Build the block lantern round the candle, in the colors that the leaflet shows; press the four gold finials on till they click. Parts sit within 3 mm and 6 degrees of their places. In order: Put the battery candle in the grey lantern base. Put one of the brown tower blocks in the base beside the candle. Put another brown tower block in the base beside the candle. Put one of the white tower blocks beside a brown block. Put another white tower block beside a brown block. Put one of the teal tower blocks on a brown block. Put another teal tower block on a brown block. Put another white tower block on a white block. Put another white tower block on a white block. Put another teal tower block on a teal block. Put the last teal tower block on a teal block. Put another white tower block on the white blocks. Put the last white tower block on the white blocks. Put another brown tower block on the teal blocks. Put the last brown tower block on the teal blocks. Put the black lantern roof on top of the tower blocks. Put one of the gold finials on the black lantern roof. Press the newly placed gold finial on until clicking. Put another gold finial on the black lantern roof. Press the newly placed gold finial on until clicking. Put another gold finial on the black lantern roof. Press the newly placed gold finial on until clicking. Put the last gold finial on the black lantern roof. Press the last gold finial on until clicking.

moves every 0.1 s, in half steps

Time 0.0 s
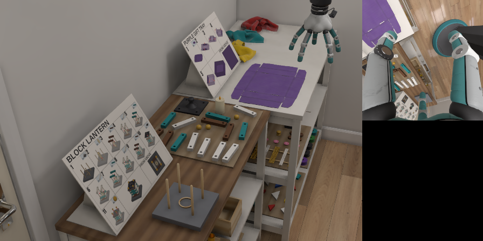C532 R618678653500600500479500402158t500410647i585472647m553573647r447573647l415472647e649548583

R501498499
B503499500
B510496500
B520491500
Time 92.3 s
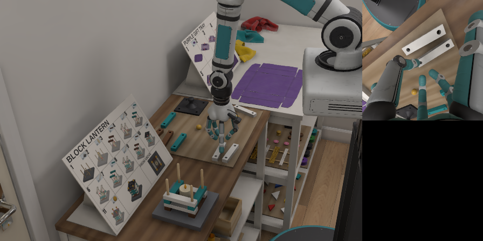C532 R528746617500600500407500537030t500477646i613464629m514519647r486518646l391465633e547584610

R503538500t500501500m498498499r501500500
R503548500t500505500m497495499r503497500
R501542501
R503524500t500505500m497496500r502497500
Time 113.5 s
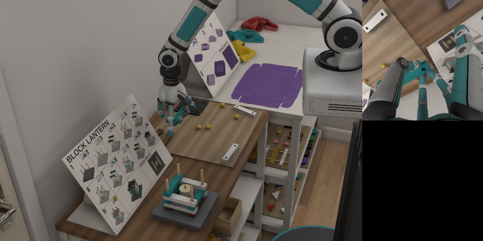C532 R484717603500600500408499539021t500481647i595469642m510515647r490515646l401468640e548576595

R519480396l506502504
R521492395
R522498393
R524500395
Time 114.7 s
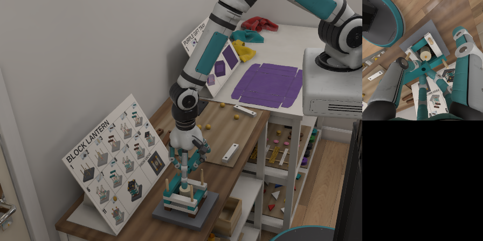C532 R497718534500600501408500540021t500481647i593470643m510515647r490515646l406469643e554573558

R517506420
R514504444
R508500474t500507497m500495498r500495498
R505498493
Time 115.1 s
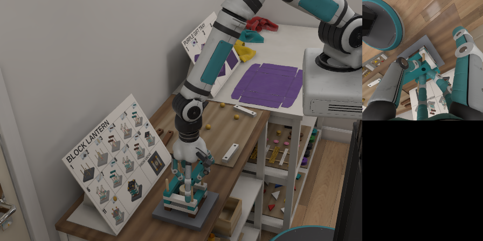C532 R498719523500600500408500540021t500481647i593470643m510514647r489514646l406469643e555576551

hold
hold
R501506501
R501514501
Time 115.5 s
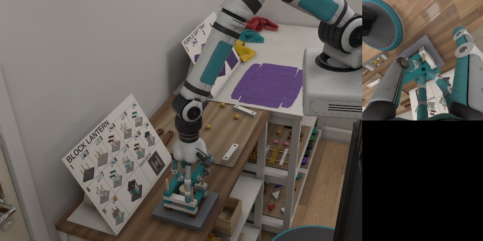C532 R498720523500600500408500540021t500481647i593470643m510514646r489514646l406469643e555576551

R501518501
R501516501
R503524503
R501534501
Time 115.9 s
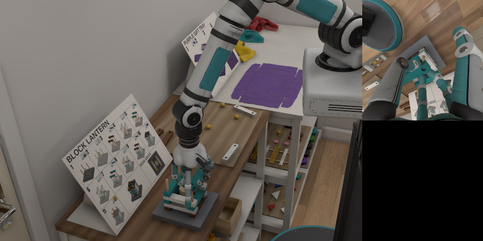C532 R498725524500600500408500540021t500481647i593470643m510514646r489514646l406469643e553579550

R501546501
R501554501t500505497m500496499r500496499
R504548502t500502499m500499500r500499500
R504532502t500499500m500501500r500501500
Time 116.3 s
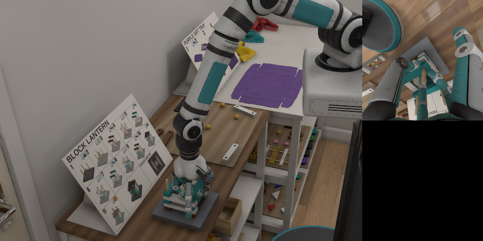C532 R498736523500600500408500540022t500480647i593470643m510515647r489515647l406469643e548587548

R504514502
Rt500499500m501501500r499501500
Rt500499500
Rt500497500m502502500r497502500
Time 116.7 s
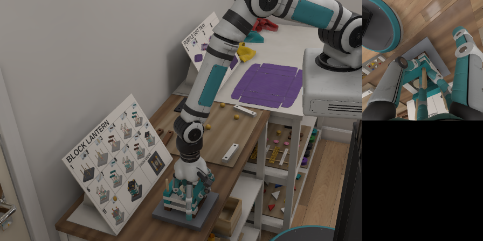C532 R498737523500600500408500540025t500478647i593470643m511516647r489516647l406469643e548588548

Rm502502500
Rt500499500i507498496m502502500r498502500l494498496
R501494501i511496493l488496492
R501476501t500501499i512496492m501501500l487496491
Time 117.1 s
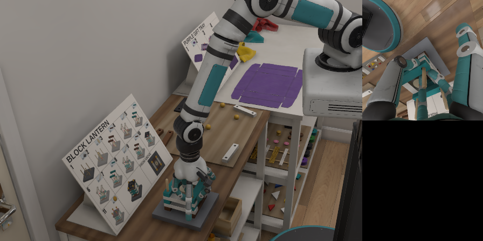C532 R498736523500600500408500540029t500477647i600468639m513518647r486518647l399467638e548588548

R501454501i510497493l488496491
R503426503i507498495l492498493
R505410509i506498496l494498495
R518426538500502500500i505498496
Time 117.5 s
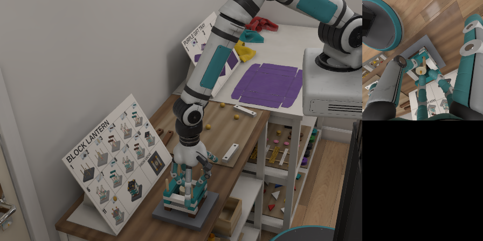C532 R499721525499600500408500540029t500477646i610464632m513518647r486518647l388464630e553578551

R532456568i504499497
R540492585500502500500i502499498
R541514593500502500500
R543526596501502499500
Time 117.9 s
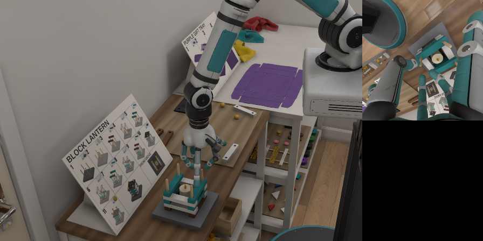C532 R507720543500600500409500542029t500477646i612464630m513518647r486518647l387463629e556570560

R543528596500502500500i501500499
R545530594500504500500
R545532594
R544534593
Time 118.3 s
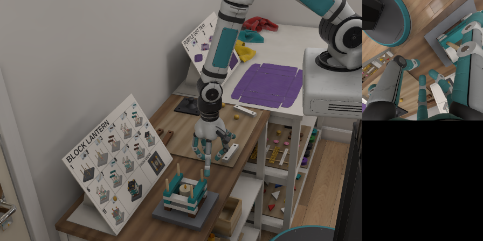C532 R516727563500600499410500544029t500477646i611464631m513518647r486518647l387463629e554570569

R542534594501502501500
R544534593501504501500
R542536591
R542538591501502499500
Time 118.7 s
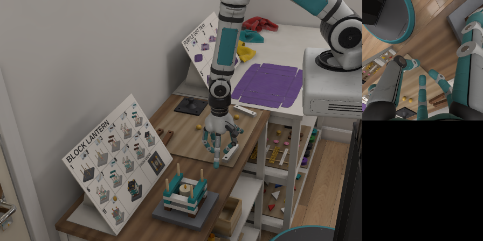C532 R525735583500600500411500545029t500477646i611464631m513518647r486518647l387463629e550573581

R542540591501502499500
R541538590500504500500
R540536585
R533530570
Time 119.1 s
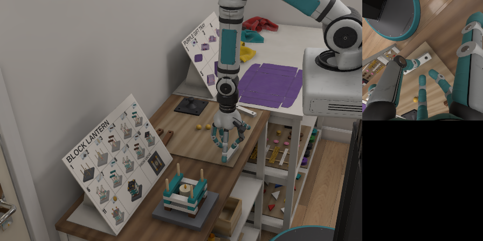C532 R533744601500600500412500547029t500477646i611464631m513518647r486518647l387463629e546579597

R523522549
R513510526
hold
hold
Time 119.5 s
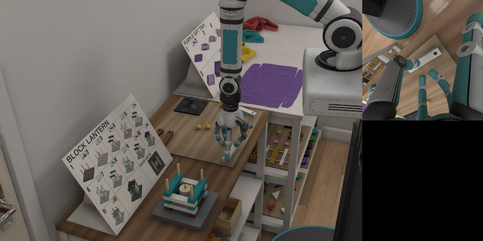C532 R535746606500600500412500547029t500477646i611464631m513518647r486518647l387463629e546582603

hold
hold
R501518501
R501538501t500501500m499498500r502498500
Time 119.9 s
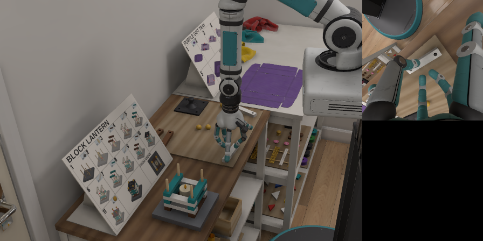C532 R535749606500600500412500547029t500477646i611464631m513518647r486518647l387463629e545583603

R501548501t500505500m497495500r504496500
R503542500r504496500
R503524500t500505500m497495499r504495499
Rt500501499m499499499r501498499
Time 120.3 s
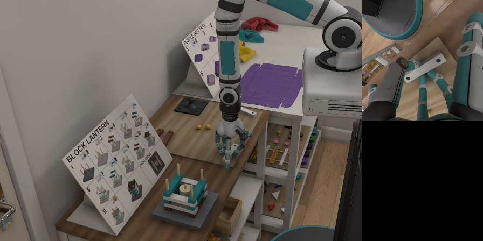C532 R535756606500600500412500547022t500480647i611464631m511515647r490515647l387463629e541591604

Rt500505498i500500499m498496498r501496498l501501501
Rt500506496i497501503m498496497r502495497l505502504
Rt500507497i495501504m498495498l507502506
Ri495501504l506502505
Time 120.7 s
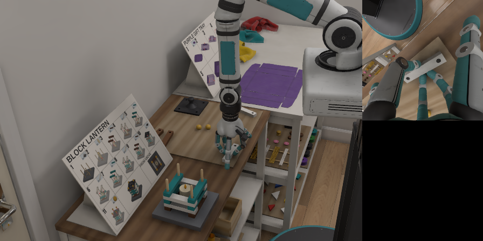C532 R535756606500600500412500547021t500480647i607465635m510515647r490514647l392465634e541592604

R501486501i496501503l506502505
R501464501i495502503r501495498l506502505
R501436501i496502503l506502504
R503408500i495502503
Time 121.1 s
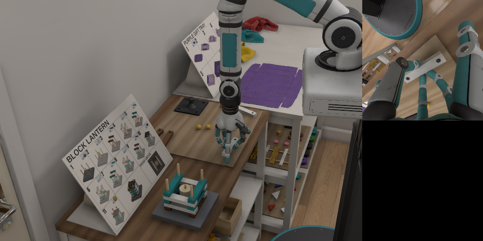C532 R535746606500600500412500547021t500480647i601467639m510515647r490514647l399467639e544585603

R499392496500502500500i494502504l501500501
R495388488500508500500m499495498l503501502
R488400478500516500500
R482416465500528500500i497501501l499500499
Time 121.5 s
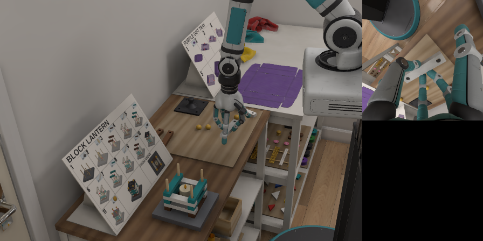C532 R533724602499600500416499554021t500480647i596469642m510514647r490514647l405469643e559565597

R474438453499536499500
R467456443499540499500
R465472437500540500500
R464484433500538500500
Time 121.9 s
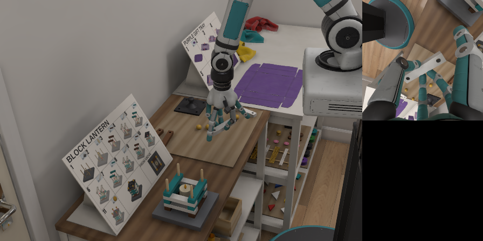C532 R526716590500600501435499576021t500480647i594470642m510514647r490514647l402468641e564559588

R464492433499538501500
R464496433499540501500
R464498433499540501500i499500501m500495498r500495498
R462500434499538501500
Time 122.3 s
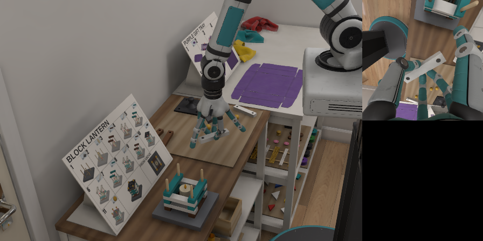C532 R517715575500600501460499592021t500480647i594470643m511514647r490514647l402468641e562561579

R462500434497538500500
R464500433497540500500
R464500433500540500500
R464502433500538500500
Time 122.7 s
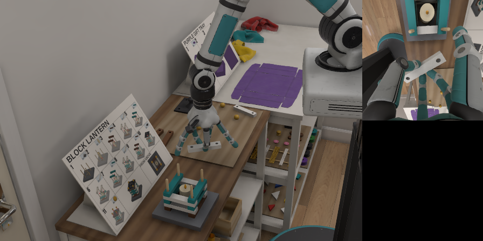C532 R509716560500600501488499599021t500480647i593470643m511514647r490514647l402468641e559564571

R462502434499538501500
R462502434499540501500
R462502434499540501500
R464504433499538501500t500508496m500495498r499495499
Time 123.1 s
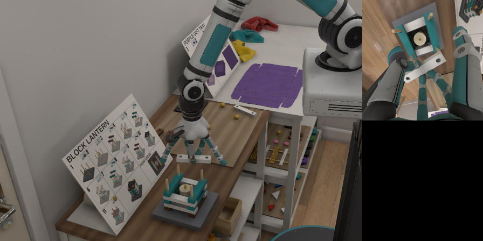C532 R500717546500600500517500599021t500480647i593470643m511514647r490514647l402468641e556569564

R462504432499538501500
R458506427500538500500
R461506430500528500500
R468504440499516501500
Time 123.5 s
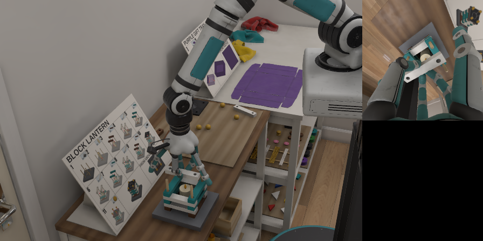C532 R491719530500600501539499592021t500480647i593470643m511514647r489514647l402468641e552577556

R479500462
R494500484
R501498499
hold
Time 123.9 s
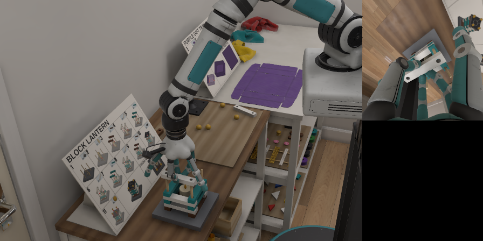C532 R489719527500600500540500591021t500480647i593470643m511514647r489514647l402468641e551579554

hold
R503504503
R503510503
R503512503
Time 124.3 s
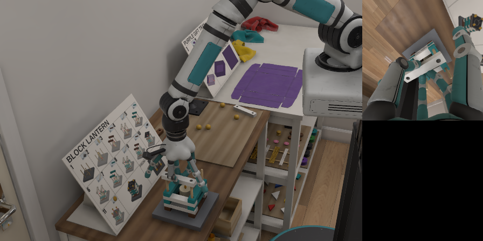C532 R489721527500600500540500592021t500480647i593470643m511514647r489514647l402468641e550580554

R503510503
R503510503
R501512501
R501526501
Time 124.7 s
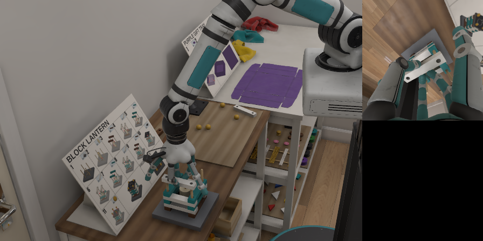C532 R489724527500600500540500592021t500480647i593470643m511514647r489514647l402468641e549582553

R503542500t500506497m501496499r500496499l497499498
R504548502t500502499m500499500r500499500l499500499
R504540502t500499500m500501500r499500500l499500500
R501522501r499501500
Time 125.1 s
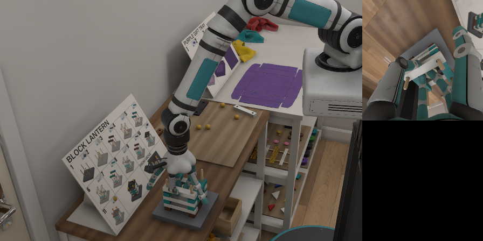C532 R489733527500600500540500592023t500479647i593470643m511515647r489515648l403469642e546588552

Rt500499500m501501500
Rr499501500
Rt500497500i501500499m503503500r498503500
Rl501500501
Ri505498497r498503500l497499498
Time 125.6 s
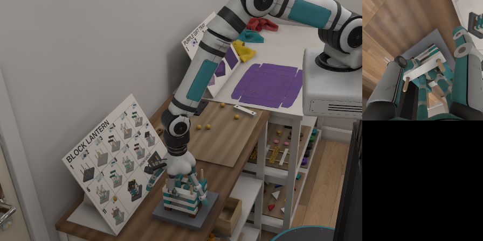C532 R489734527500600500540500592028t500477647i593470643m513517647r487517647l402468641e546589551

R503494503t500500499i510497494l492497494
R503476503i512496492r499501499l489496491
R503454503i512496492l490497492
R505426509i510497493r500500499
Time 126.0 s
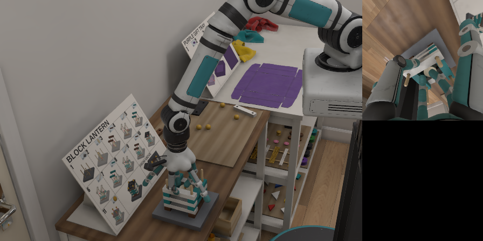C532 R489729527500600500540500592030t500477646i605466636m514519647r486519647l392465634e547585552

R513414520i507498494l495498496
R527434551500502500500
R541470579501504499500l498499498
R548496594501504499500i502499498
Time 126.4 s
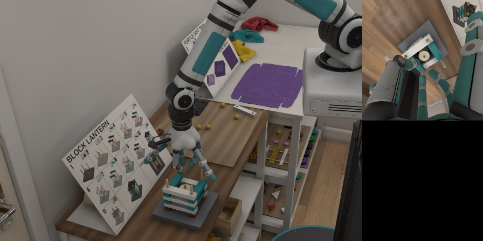C532 R494716537500600500542500591030t500477646i612464630m514519647r486519646l389464631e554573559

R548506597500506500500
R550512597500508500500
R552514596500508500500
R550514597501506499500
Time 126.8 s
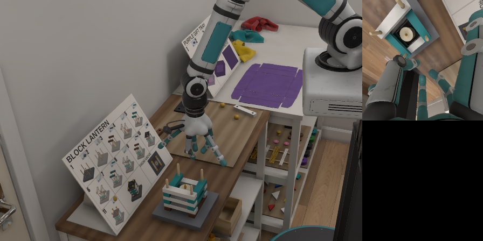C532 R504719557499600499546501589030t500477646i613463629m514519647r486519646l387463629e555568569

R550514597501506499500
R549516596500508500500
R549518596500508500500
R549518596501508499500
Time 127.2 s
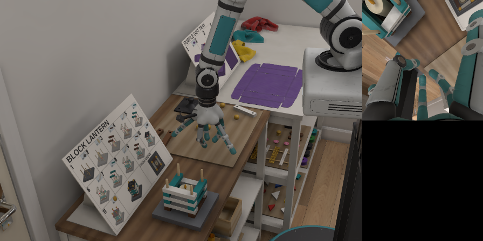C532 R515723578500600499551501586030t500477646i613463629m514519647r486519646l387463629e556566580

R549520596503508500500
R551520595501506501500
R551522595500506500500
R549522596500508500500
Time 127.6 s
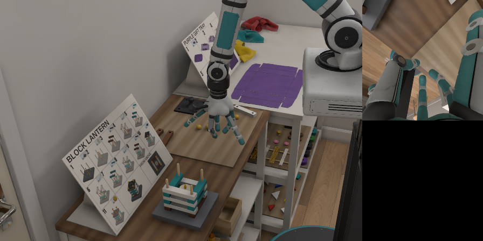C532 R525727598500600499555501583030t500477646i613463629m514519647r486519646l387463629e555567593

R549522596501508499500
R549520596503506500500
R549520596501506501500
R548520594500508500500
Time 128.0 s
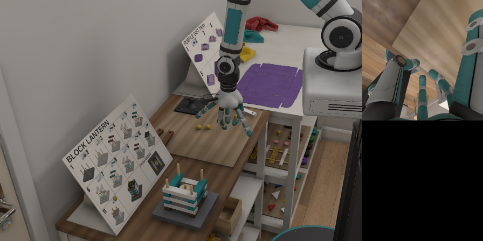C532 R535732618500600500559501580030t500477646i613463629m514519647r486519646l387463629e557570609

R548522594501508499500
R551522595501508499500
R549522596500508500500
R548522594500508500500
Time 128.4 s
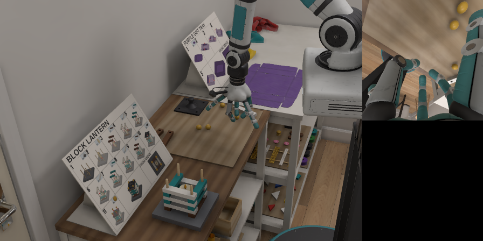C532 R545737639500600499564501577030t500477646i613463629m514519647r486519646l387463629e563575626

R549522593503506500500
R549520593503506500500
R549520593500506500500
R548520594500506500500
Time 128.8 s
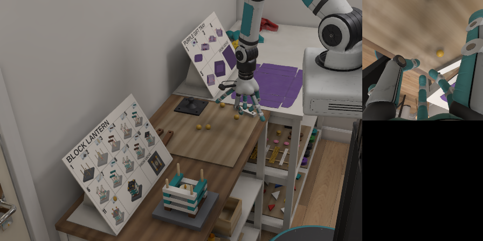C532 R555742659500600499568501573030t500477646i613463629m514519647r486519646l387463629e571580640

R545520589
R538516571
R526510549
R514504525
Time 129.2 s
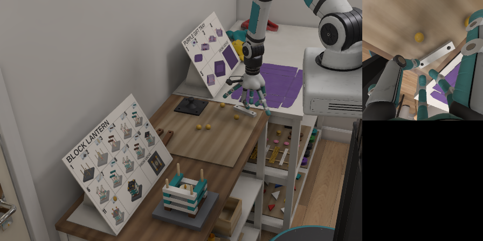C532 R563746674500600499569501573030t500477646i613463629m514519647r486519646l387463629e579586649

hold
hold
hold
hold
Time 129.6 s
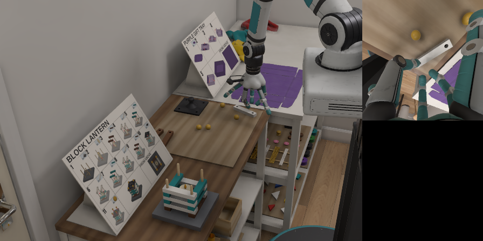C532 R564746676500600500569500573030t500477646i613463629m514519647r486519646l387463629e579586650

hold
R502498496
R500500494
hold
R501498499
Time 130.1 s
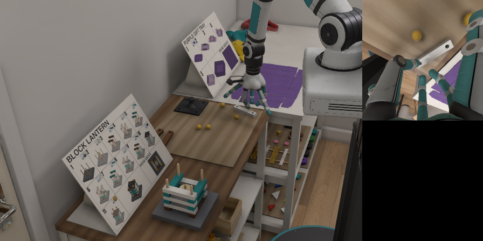C532 R563746675500600500569500573030t500477646i613463629m514519647r486519646l387463629e579586649

hold
R501502499
R501518499
R501536499t500501500m498498499r501499500
R501544499t500504500m497495499r503497500
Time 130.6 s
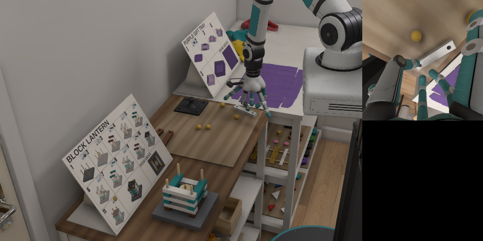C532 R563750675500600499569500573030t500477646i613463629m513518647r486519646l387463629e578590651

R501540499m497495500
R503524497t500504500m497496500r503496500
Rt500500501m500501500r502496500
Rm499499499r501498500
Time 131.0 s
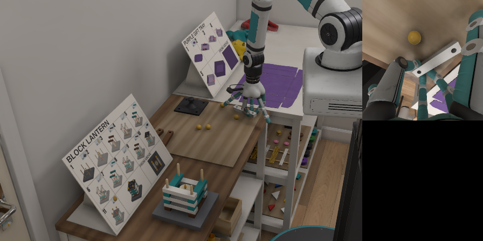C532 R564756675500600500569500573023t500480647i613463629m511515647r489516647l387463629e577595653

Rt500504498i498501502m498496498r501498498l501500501
R501496499t500507496i494502505m497495497r502497497l504501504
R501476499m497495498r501497498l507502506
R500450497i494502505r502497499l507503506
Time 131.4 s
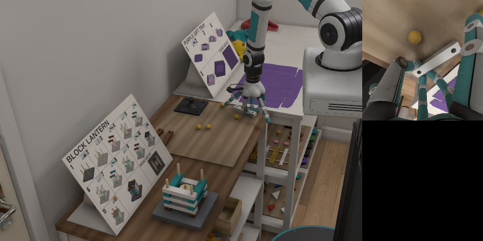C532 R564754675500600499569500573021t500480646i609465633m510514646r490515646l391464632e577593653

R500420497i494502505r501497499l506502505
R499398490i494502505m498495498l506502505
R490392474i494502504l506502504
R481402452500498500500i494502504l503501502
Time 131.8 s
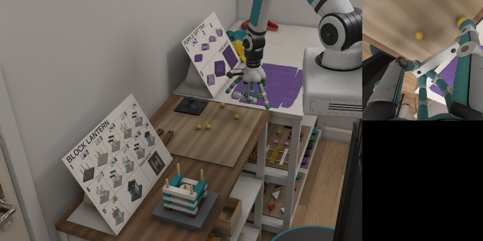C532 R563735673500600500569500572021t500481646i602467638m510515647r490515646l398467638e581576643

R471426429500494500500i494502504
R463448412500492500500i493502504l503501501
R460468402500492500500
R457482399500492500500m498494498l504501502
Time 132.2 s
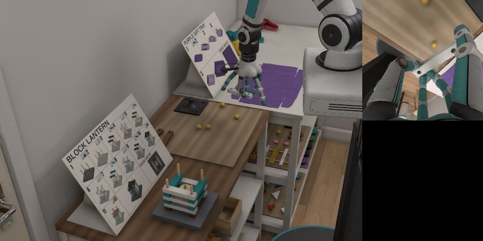C532 R555723656500600501565500576021t500481646i595469642m510514647r490515646l402468640e578564628

R457488396499492499500l505501503
R456488394497492500500
R456488394499492501500
R457488396499492501500
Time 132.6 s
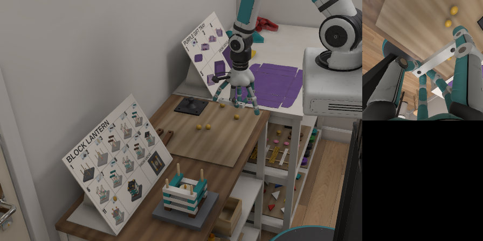C532 R545720633500600501560499580020t500480646i594469643m510514647r490515646l407469643e572561615

R457488396499492501500
R457488396499492501500
R457488396499490501500
R458490397499490501500
